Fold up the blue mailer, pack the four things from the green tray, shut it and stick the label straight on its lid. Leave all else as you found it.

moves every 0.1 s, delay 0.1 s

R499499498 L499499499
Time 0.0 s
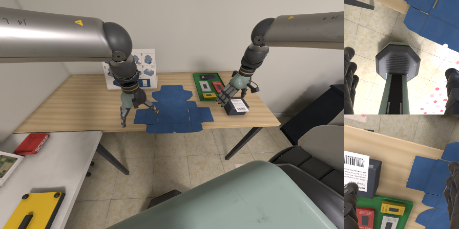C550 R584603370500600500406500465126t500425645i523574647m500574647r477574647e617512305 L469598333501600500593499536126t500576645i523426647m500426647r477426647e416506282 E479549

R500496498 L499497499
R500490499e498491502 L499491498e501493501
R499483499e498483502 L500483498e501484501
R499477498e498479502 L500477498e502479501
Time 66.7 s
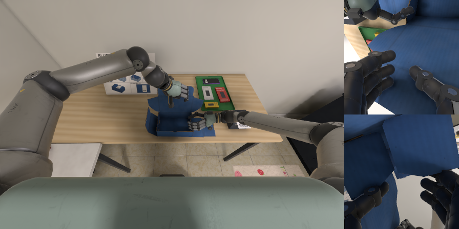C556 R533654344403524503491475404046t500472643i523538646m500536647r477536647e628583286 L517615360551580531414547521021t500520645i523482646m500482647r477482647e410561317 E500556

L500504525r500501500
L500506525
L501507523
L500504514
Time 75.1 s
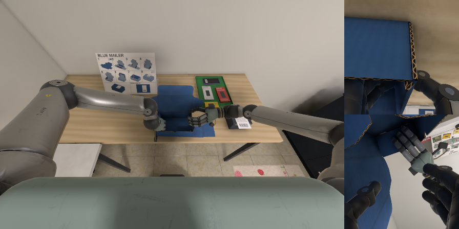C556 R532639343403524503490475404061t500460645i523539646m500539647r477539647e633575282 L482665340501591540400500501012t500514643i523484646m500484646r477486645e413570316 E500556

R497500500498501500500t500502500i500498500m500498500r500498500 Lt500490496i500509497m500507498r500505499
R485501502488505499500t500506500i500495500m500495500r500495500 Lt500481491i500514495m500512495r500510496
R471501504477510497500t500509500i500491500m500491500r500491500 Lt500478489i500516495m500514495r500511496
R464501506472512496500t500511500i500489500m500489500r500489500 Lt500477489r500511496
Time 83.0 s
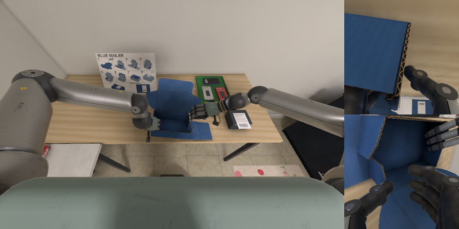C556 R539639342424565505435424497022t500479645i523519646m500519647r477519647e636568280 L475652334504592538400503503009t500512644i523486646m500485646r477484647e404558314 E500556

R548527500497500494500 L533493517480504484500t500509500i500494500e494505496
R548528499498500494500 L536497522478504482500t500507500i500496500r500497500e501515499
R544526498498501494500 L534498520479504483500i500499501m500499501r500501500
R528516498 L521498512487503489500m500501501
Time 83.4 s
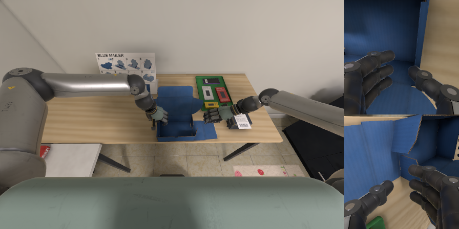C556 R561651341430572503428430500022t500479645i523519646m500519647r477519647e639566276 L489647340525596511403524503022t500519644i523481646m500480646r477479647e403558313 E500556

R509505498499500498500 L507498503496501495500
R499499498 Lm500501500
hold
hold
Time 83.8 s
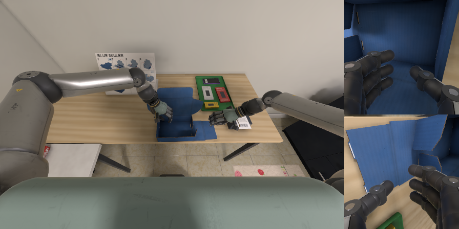C556 R568655341433574502426433502022t500479645i523519646m500519647r477519647e639566275 L495646342534594499406534502023t500521645i523481647m500481647r477481647e404560313 E500556

L500500500
R500499500
R499499500
hold
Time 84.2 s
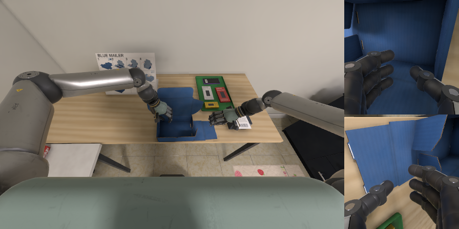C556 R568655341433574502426433502022t500479645i523519646m500519647r477519647e639566275 L495646343534594499406534502023t500521645i523481647m500481647r477481647e405560314 E500556

hold
R499499499
hold
L495499494501499503500t500503501i500496500m500496500r500496500
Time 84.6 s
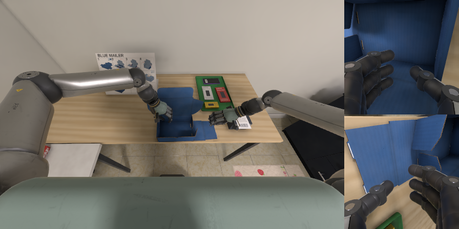C556 R568655341433574502426433502022t500479645i523519646m500519647r477519647e639566276 L495646343534594499406534502023t500521645i523481647m500481647r477481647e405560314 E500556

L488498487504498509500t500506501i500494500m500494500r500494500
R499499499 L483498481507497514500t500505500
L482498480508496515500e511485507
L482498481508496515500e518477510
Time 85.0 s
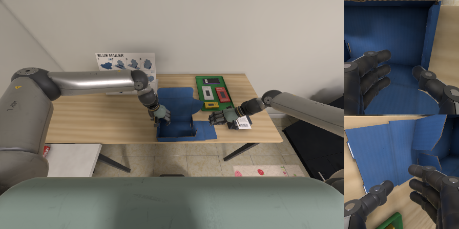C556 R568655341433574502426433502022t500479645i523519646m500519647r477519647e639566276 L490646337520598507402520501032t500525645i523476647m500476647r477476647e406558314 E500556

Re499501501 L482499482507496516500t500501500e526476512
L486504486506497512500e525483511
L492514492503498506500e516495507
Re499501501 L495521496e509506503
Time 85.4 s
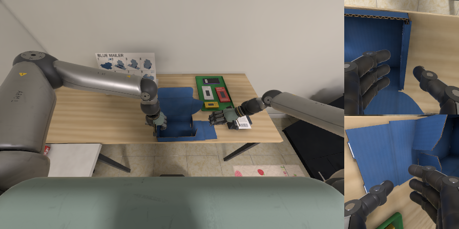C556 R568655341433574502426433502022t500479645i523519646m500519647r477519647e639566276 L483648331501598517400501497034t500526645i523475647m500475647r477475647e414549319 E500556

L496524497500500501500
L498524498
L500524499
L500519499
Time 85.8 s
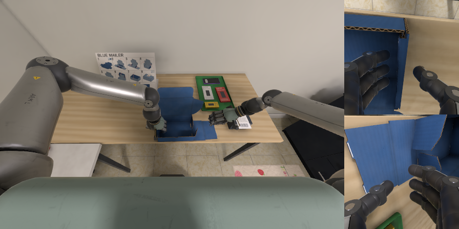C556 R568655341433574502426433502022t500479645i523519646m500519647r477519647e639566276 L482658330499599517400500496034t500526645i523475647m500475647r477475647e417553319 E500556

hold
L499501499
L499499499
hold
hold
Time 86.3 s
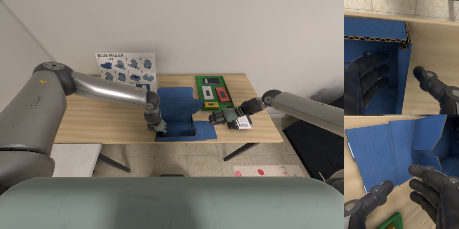C556 R568655341433574502426433502022t500479645i523519646m500519647r477519647e639566276 L482662330499599517400500496034t500526645i523475647m500475647r477475647e418557319 E500556

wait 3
Lt500497500i500505500m500504500r500504500
Lt500495500i500506500m500506500r500505500
L499499500i500506500r500505500
Lt500495500i500506500m500506500r500505500
Lt500495500i500506500m500506500r500505500
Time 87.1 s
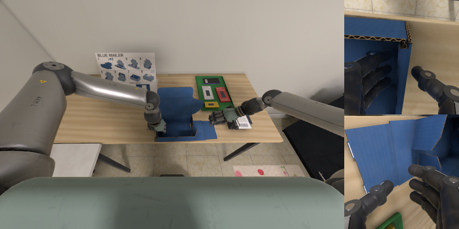C556 R568655341433574502426433502022t500479645i523519646m500519647r477519647e639566276 L482662330499599517400500496028t500524645i523479647m500479647r477478647e417557319 E500556

Lt500495500i500506500m500506500r500505500
Lt500495500i500506500m500506500r500505500
Lt500495500i500506500m500506500r500505500
Lt500495500i500507500m500506500r500505500
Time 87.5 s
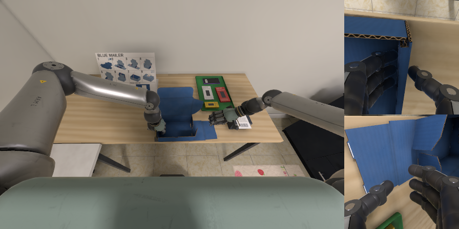C556 R568655341433574502426433502022t500479645i523519646m500519647r477519647e639566276 L482662331499599517400500496014t500518645i523486647m500486647r477485647e417557319 E500556

Lt500495500i500507499m500506499r500506500
Lt500499500i500502499m500506499r500506500
Lt500500499m500501500r500506500
Lt500498499i500503499m500502499r500501499
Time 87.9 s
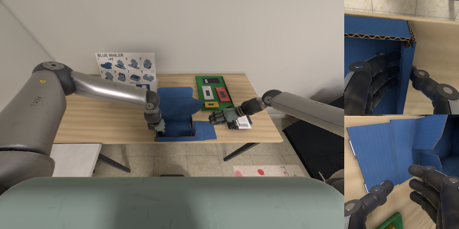C556 R568655341433574502426433502022t500479645i523519646m500519647r477519647e639566276 L482662331499599517400500496007t500515645i523491648m500490647r477490647e417557319 E500556

Lt500492497i500505498m500504498r500502498
Lt500486495i500508497m500507497r500505497
Lt500483493i500509497m500508497r500507497
hold
Lm500508496r500507497
Li500509496
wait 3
R499499501 L498499500
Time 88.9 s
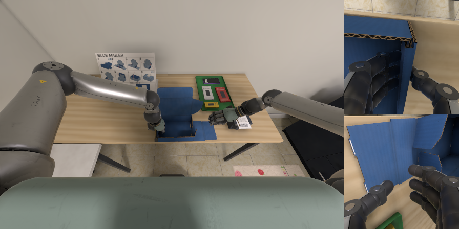C556 R568655341433574502426433502022t500479645i523519646m500519647r477519647e639566276 L482662331499599517400500496005t500514645i523492647m500492646r477491646e417557319 E500556

R498499504 L496499503
R497499507501499500500 L493499508
R497499508 L489500513500501500500
R497499508500499500500 L486500518
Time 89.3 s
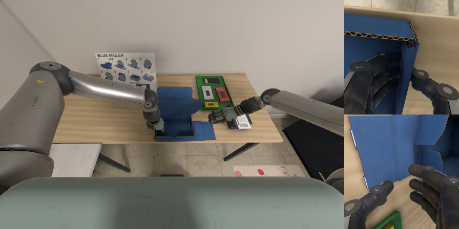C556 R568655344433574502426433501022t500479645i523519646m500519647r477519647e638567277 L480662333499599517400500496005t500514645i523492647m500492646r477491646e416556319 E500556

R497499508 L484499521500501500500
R497499508500499500500 L484499521
R497499508e493498512 L486499518500501500500e492495497
R497499507500499499500 L488499515e493495498
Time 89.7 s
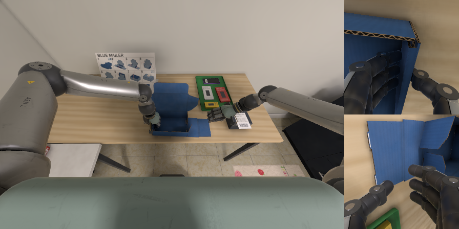C556 R567655348433574501426433500022t500479645i523519646m500519647r477519647e636568281 L474662342500599517400500498005t500514645i523493647m500492646r477491647e411555317 E500556

R497498508 L492500510500501500500
R498499505500499500500 L495500505
hold
hold
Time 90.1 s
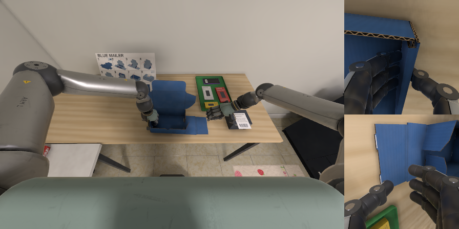C556 R566655351433574500426433499022t500479645i523519646m500519647r477519647e634567285 L471662346500599517400500500005t500514645i523493647m500492646r477491646e409555316 E500556

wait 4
Li500507497r500509497
hold
hold
Lt500492497i500504499m500504499r500504499
Lt500499500i500501500m500501500r500500499
Lt500501500i500499500m500499500r500499500
hold
Lt500501500i500499500m500499500r500499500
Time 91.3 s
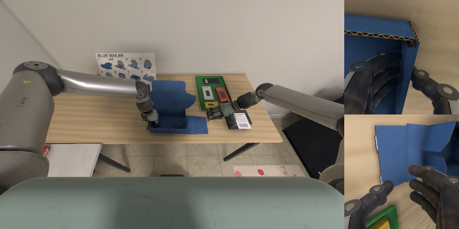C556 R566655351433574500426433499022t500479645i523519646m500519647r477519647e634567285 L471662347500599517400500499008t500515645i523491647m500490647r477490647e409555316 E500556

Li500499500m500499500r500499500
Lt500505499i500495499m500495499r500494499
Lt500508499i500490499m500491499r500492499
Lm500492500r500493500
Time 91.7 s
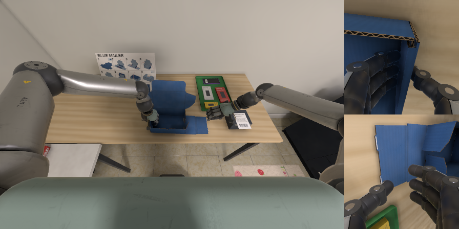C556 R566655351433574500426433499022t500479645i523519646m500519647r477519647e634567285 L471662347500599517400500499012t500518645i523489647m500488646r477487646e409555316 E500556

Lt500503500i500494500
Lt500499500
hold
L498499499
hold
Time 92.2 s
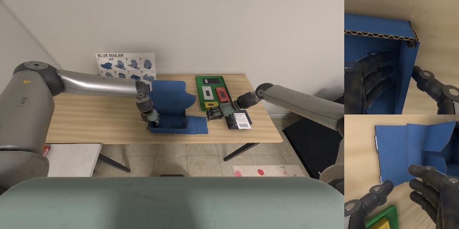C556 R566655351433574500426433499022t500479645i523519646m500519647r477519647e634567285 L471662347500599517400500499022t500521645i523481646m500481647r477481646e409555316 E500556

L497499499
L497499499
L497491498
L499475495
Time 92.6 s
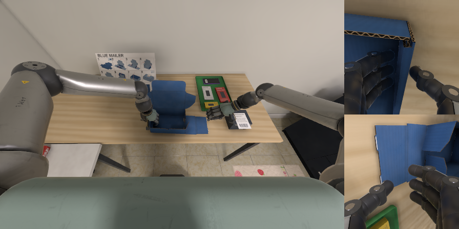C556 R566655351433574500426433499022t500479645i523519646m500519647r477519647e634567285 L470662346500599517400500499022t500521645i523481646m500481647r477481646e409554316 E500556

R499498498 L500464493
L500462492e495476497
Re498501503 L506469496499500496500
L518484501495502491500
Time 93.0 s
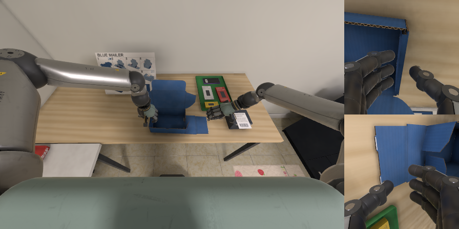C556 R566654350433574500426433499022t500479645i523519646m500519647r477519647e634567284 L471646344501599517400501500022t500521645i523481646m500481647r477481646e406545315 E500556

L527494506493503487500
L530501508492504485500
L532500509492504484500
L533501508492503484500
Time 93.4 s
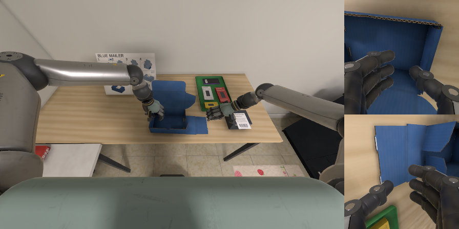C556 R566656350433574500426433499022t500479645i523519646m500519647r477519647e634568284 L483645347521598506402520503022t500521645i523481646m500481647r477481646e405547314 E500556

L524500505494503487500
L510499502
R499499499
hold
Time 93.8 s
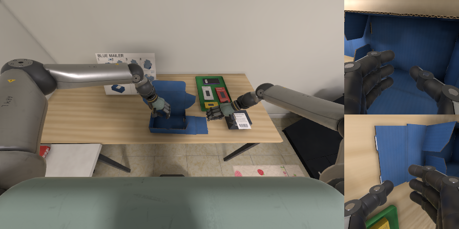C556 R566655350433574500426433499022t500479645i523519646m500519647r477519647e634568284 L492645349534594498406534505022t500521645i523481646m500481647r477481646e406552315 E500556

hold
hold
R498504497500501500500 L499521499
R498508495 L499541499
R498510494500501500500 L499547498
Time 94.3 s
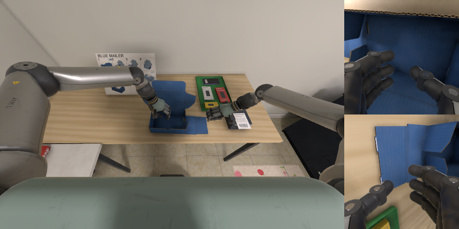C556 R566657350433574500426433500022t500479645i523519646m500519647r477519647e634568284 L492652349534594498406534504022t500521645i523481646m500481647r477481647e406554315 E500556

R498509495500502500500 L499541499
R498509495 L499531498
R498509494501501500500 L499519498e506509501
R497509494501502500500 L498512499
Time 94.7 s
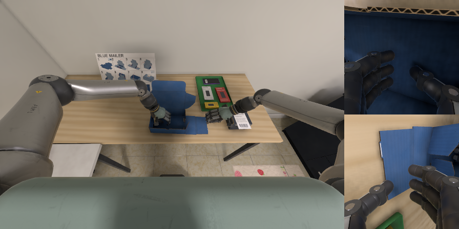C556 R565661348433574501426433501022t500479645i523519646m500519647r477519647e634570283 L492668349534594498406534504022t500520644i523481646m500481647r477481647e410565315 E500556

R497510494 L497511499
R497510495500501500500 L497514499t500505502
R498509497500501500500 L498515498t500508504
R499506499 L500514498t500512506
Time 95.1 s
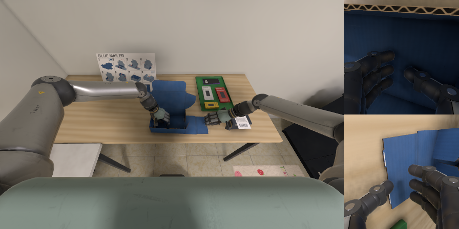C556 R565666347433574503426433502022t500479645i523519646m500519647r477519647e634572283 L491670350534594499406534504013t500511640i523481646m500481647r477481647e411566316 E500556

R500502500 L502512498t500515508
Lt500519509
Lt500522510
Lt500524510
Lt500526510
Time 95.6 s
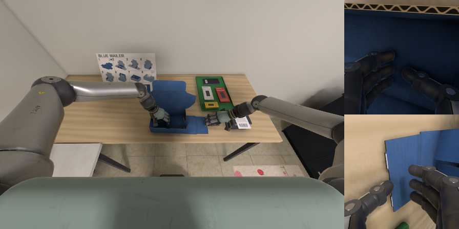C556 R565667346433574504426433502022t500479645i523519646m500519647r477519647e634573283 L490670350534594499406534504011t500510639i523481646m500481647r477481647e410566316 E500556

R500500502 Lt500528510
R501500502 Lt500530510
Lt500531509
Lt500531508
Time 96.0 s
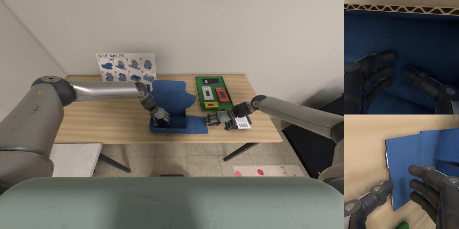C556 R565667347433574504426433502022t500479645i523519646m500519647r477519647e634573283 L491669351534594499406534504014t500513641i523481646m500481647r477481646e410566317 E500556

Lt500531508
Lt500531507
R500501501 Lt500531507
R500503501 Lt500532507
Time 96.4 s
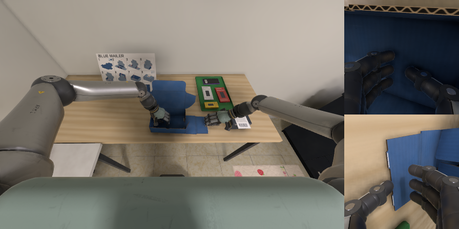C556 R565667347433574504426433502022t500479645i523519646m500519647r477519647e634573284 L491669351534594499406534504016t500514642i523481646m500481647r477481647e411566317 E500556

R499504501 Lt500532507
R497505501
R495504501 Lt500532507
R493502501t500497501
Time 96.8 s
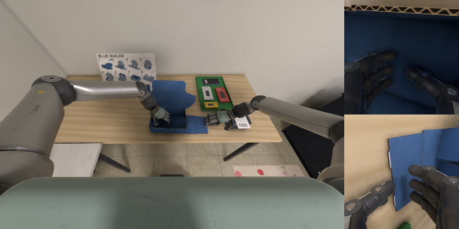C556 R565668348433574504426433502019t500482644i523519646m500519647r477519647e633574284 L491669351534594499406534504017t500516642i523481646m500481647r477481647e411566317 E500556

R492501500t500496502 Lt500532507
R492501500t500495502 Lt500533507
R492502500t500495502
R492503500t500495502
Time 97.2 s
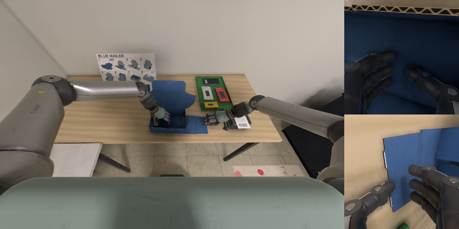C556 R563668348433574504426433502020t500481644i523519646m500519647r477519647e633574285 L491669351534594499406534504017t500516642i523481646m500481647r477481647e410566317 E500556

R492503500 Lt500533506
Rt500495503
Lt500533506
Rt500495503
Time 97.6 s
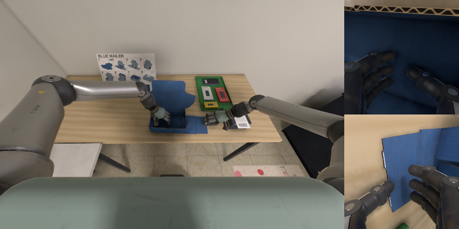C556 R563668348434575504425433503021t500480644i523519646m500519647r477519647e632574285 L491669351534594499406534504019t500517643i523481646m500481647r477481647e410566318 E500556

hold
R492502500499500501500
R489499500
R488496500499499501500
R488494500 Lt500532506
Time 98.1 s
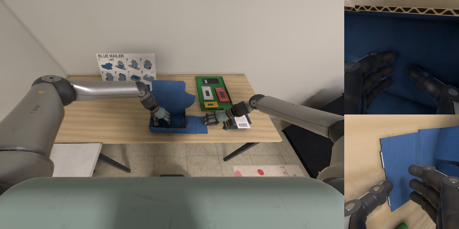C556 R562667348434575504425434503024t500477646i523519646m500519647r477519647e633574285 L491669351534594499406534504019t500517643i523481646m500481647r477481647e410565317 E500556

R488491500499499499500t500501500
R487488500499499496500t500505499
R484485500499499492500t500509498
R481485501499499487500t500513497
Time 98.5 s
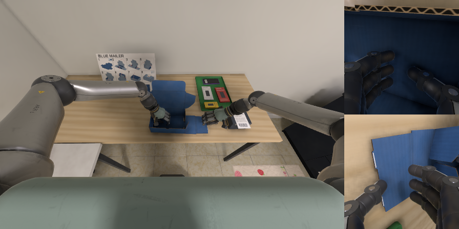C556 R560664348436577503423436504032t500469648i523519646m500519647r477519647e632572286 L491669351534594499406534504019t500517643i523481646m500481647r477481647e410565317 E500556

R478486501499499484500t500516497
R476488501500499484500t500518496 Lt500531506
R474490501500499484500t500520495
R473493501499499485500t500522494
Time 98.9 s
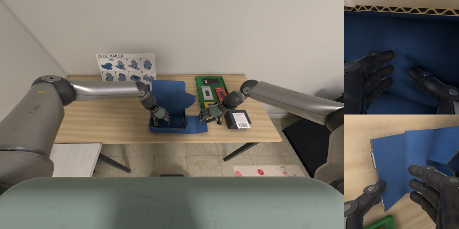C556 R556658348455589502411455505033t500468647i523519646m500519647r477519647e628568293 L491669351534594499406534504019t500518643i523481646m500481647r477481647e410565317 E500556

R472495501499499486500t500523494
R471498502500499489500t500523494
R481499501t500520494 Lt500530506
R503496500499500508500t500513496
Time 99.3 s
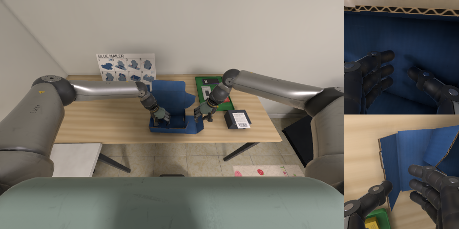C556 R547653349480598501402480504019t500482643i523519646m500519647r477519647e616565307 L491669351534594499406534504019t500518643i523481646m500481647r477481647e411566318 E500556

R526497499499500517500t500505499 Lt500531507
R541508498501500520500t500491504
R539524497501500520500t500487505e532507461
R527534499500500519500t500487504e518512472
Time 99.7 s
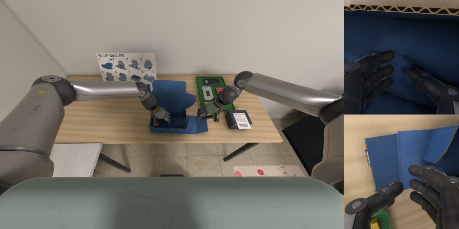C556 R555653348463593501407463504009t500493641i523519647m500519647r477519647e628566294 L492669350534594499406534504017t500516642i523481646m500481647r477481647e411566317 E500556

R510535501501500519500
R489525501501500518500
R475514501501500514500
R466507502501500508500
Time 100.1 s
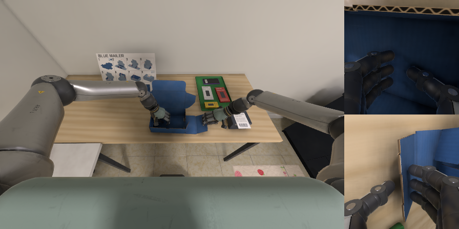C556 R560665348439579502421438503021t500481645i523519647m500519647r477519647e632573287 L491669351534594499406534504018t500517642i523481646m500481647r477481647e410565317 E500556

R466499502500500500500
R473491501499501492500
R478483502499501487500
R479476502500500485500
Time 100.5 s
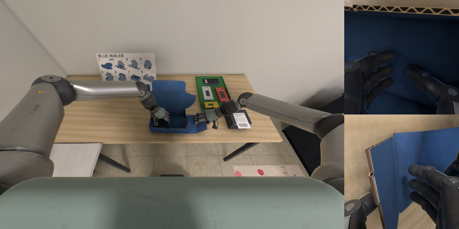C556 R548666348435576502424435503022t500479645i523519647m500519647r477519647e628576290 L491669351534594499406534504018t500517642i523481646m500481647r477481647e411565317 E500556

R475471502500499484500
R469472502499499484500t500505499
R464474503500499484500t500510498e465482538
R462481503500500484500t500511498
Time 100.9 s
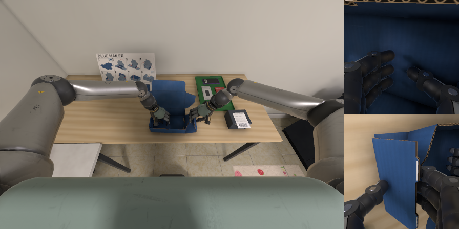C556 R539656348454589501411454504030t500471646i523519647m500519647r477519647e620570301 L491668351534594499406534504018t500517642i523481646m500481647r477481647e410565317 E500556

R469488502500500488500t500510498
R484496501500500494500
Rt500502500
Rt500498500
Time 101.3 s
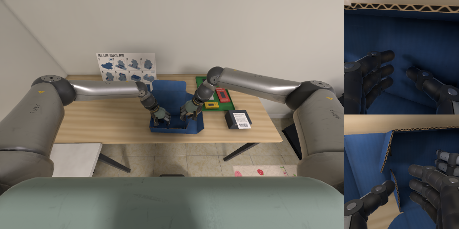C556 R526649349472596501404472504019t500482644i523519647m500519647r477519647e608566312 L492669350534594499406534505017t500516642i523481646m500481647r477481647e412565317 E500556

Rt500496501 Lt500532507
hold
hold
R499501501499500500500t500499500 Lt500533507
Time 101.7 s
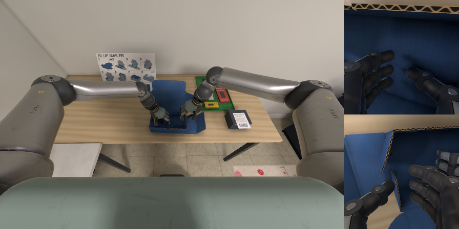C556 R526649349472596501404472504020t500481645i523519647m500519647r477519647e607566313 L491669351534594499406534504018t500516642i523481646m500481647r477481647e411565317 E500556

hold
hold
hold
R516502490
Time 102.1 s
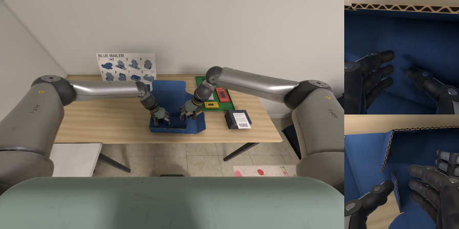C556 R526649349472596501404472504022t500480645i523519647m500519647r477519647e606566313 L492669351534594499406534504018t500516642i523481646m500481647r477481647e411565317 E500556

R532503480
R537508478
R530514482500501500500 Lt500534506
R516523490
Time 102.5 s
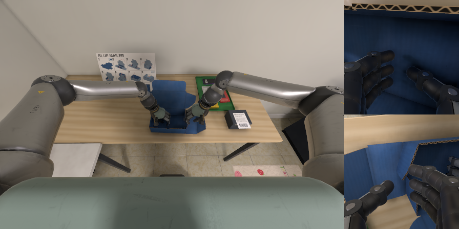C556 R536651342473596501404472504022t500480645i523519647m500519647r477519647e617566306 L491668351534594499406534504018t500516642i523481646m500481647r477481647e411565317 E500556

R502528498500500500500 Lt500533506
R488523501500500502500
R478515502500500503500
R473508502500500504500e488507508
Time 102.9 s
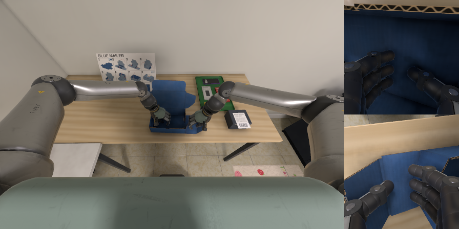C556 R539661340471596501404471505022t500479645i523519647m500519647r477519647e618571303 L492668351534594499406534504019t500517642i523481646m500481647r477481647e411565317 E500556

R471504502500500505500e487505509
R472502501
R475501501i500504501
R476500501 Lt500532506
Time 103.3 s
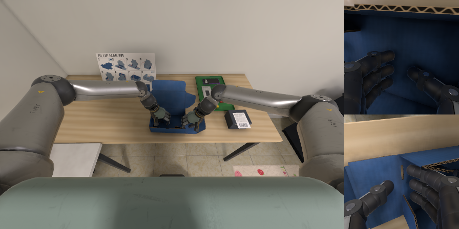C556 R527663340466594501406466505022t500479645i523516646m500519647r477519647e612574306 L491668351534594499406534504019t500517642i523481646m500481647r477481647e411565317 E500556

R479497501i500504501
R487483501
R495468500 Lt500531507
R503462501
